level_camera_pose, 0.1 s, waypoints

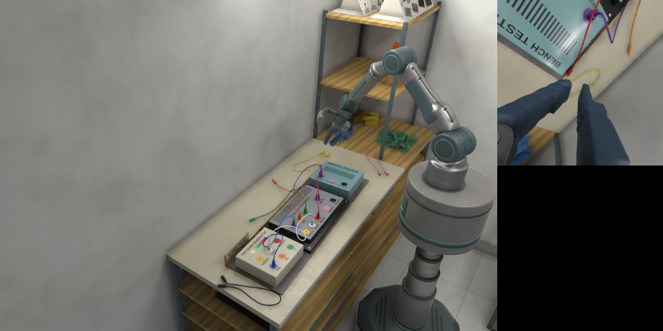R 398 1129 1927, -35 93 9, -93 -36 12, 16. Base. Camera 1325, -1 55 83, 100 2 0
R600782732465593509407464512016 B500500500

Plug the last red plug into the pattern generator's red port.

R597790724475597505404475510016 B500499500
